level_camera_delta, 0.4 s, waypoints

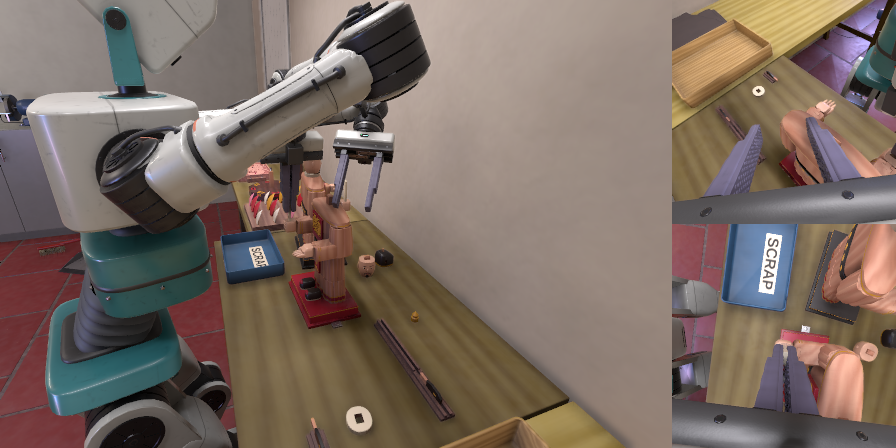R -102 288 746, -7 98 19, 93 0 36, 4. L 37 255 680, -20 69 -70, -96 -1 26, 57. Base. Camera 518, 1 41 91, 100 -1 0

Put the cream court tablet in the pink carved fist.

R501500500500501500537 L501509502502500498501
